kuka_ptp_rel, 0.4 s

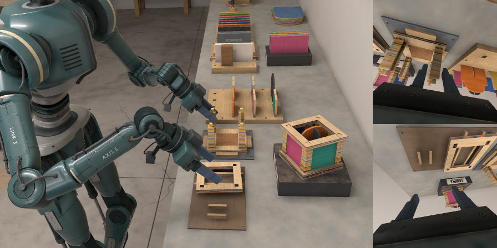R joints 30 38 -29 109 41 -71 14, 553 -197 131, 63 28 -73, -40 92 0, 82. L joints 17 26 -39 121 -3 -90 54, 471 166 68, 67 12 -73, -18 98 0, 36. Torso joints 486. Base. Camera 759 -1009 758, -27 82 -51, 96 27 -6

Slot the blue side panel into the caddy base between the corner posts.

L: PTP_REL {A1 4.67, A2 -1.39, A3 2.65, A4 4.37, A5 3.42, A6 -8.72, A7 -2.99}
